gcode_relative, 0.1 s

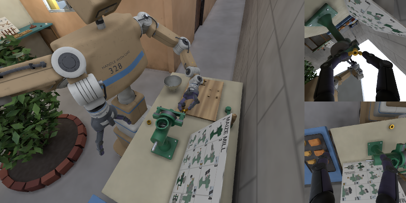R 329 -319 299, 0 0 -100, 0 100 0, 126, tips 0 -74 146, 0 74 147. L 445 26 164, 18 -98 3, 85 17 50, 35, tips 0 26 146, 0 -26 147. Base. Camera 656 -426 754, -48 50 -72, 81 58 -14

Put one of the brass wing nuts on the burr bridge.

T2 G91 G1 X0.3 Y-2.4 Z0.6 A0.0 B0.0 C0.0 S19.7
